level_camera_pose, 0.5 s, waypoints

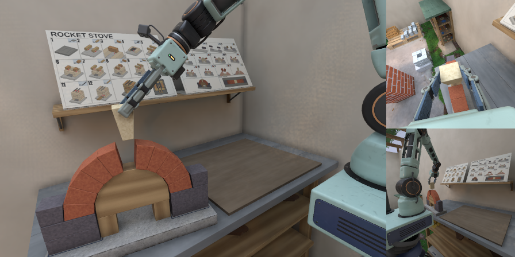R -166 74 493, -67 70 -26, -37 -1 93, 55. Base. Camera 1222, -1 27 96, 100 5 0
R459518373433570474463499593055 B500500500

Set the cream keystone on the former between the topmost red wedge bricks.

R458521372432569474463500593046
